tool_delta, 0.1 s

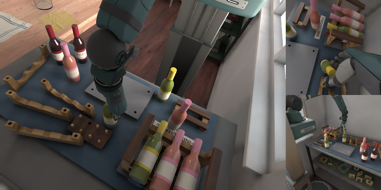R -47 439 286, -32 80 51, 43 60 -67, 47, tips 15 15 124, 23 78 125, 6 78 125. Base. Camera 1427, 11 81 58, 99 -13 0

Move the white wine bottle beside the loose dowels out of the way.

R500501500500500500501t500500500i500499500m500499500 B500500500
